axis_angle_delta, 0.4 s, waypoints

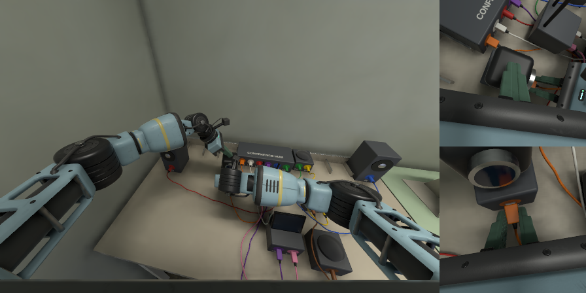R 509 -41 47, 57 -5 -82, -8 -100 0, 19. L 581 -41 151, 6 -61 -79, -100 -9 0, 0. Base. Head 0 40. Camera 109 0 591, 77 0 -64, 0 -100 0

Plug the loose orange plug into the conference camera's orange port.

right position: 1.5 -0.7 0.1; rotation: -0.29 -0.78 -0.56 1.1; gripper: 0.0
left position: -0.3 0.3 -2.2; rotation: 0.80 0.60 -0.08 1.9
base: 0.0 0.0 0.0
